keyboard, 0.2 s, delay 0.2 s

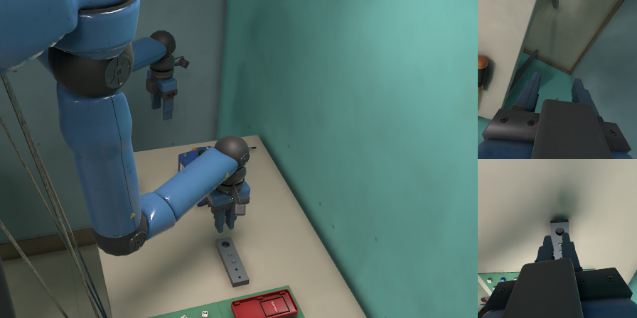R 51 994 975, 0 100 1, 89 0 45, 18. L -148 1000 1445, 0 100 0, -60 0 80, 55. Base. Camera 1076, 5 63 78, 100 -9 0

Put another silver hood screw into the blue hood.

R> d6 f12 s14 e3
